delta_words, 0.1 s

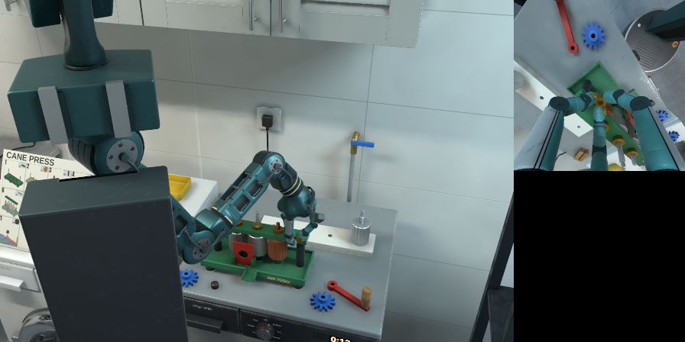R 89 913 1100, 0 100 0, -100 0 -6, 13, tips 0 -13 152, 14 8 152, -13 8 152. Base. Camera 1929, -1 54 84, 100 2 0

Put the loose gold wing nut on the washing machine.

R left 20 down 29 near 41 ccw 3 close 12t500508496i488493493m511494493 B500500500
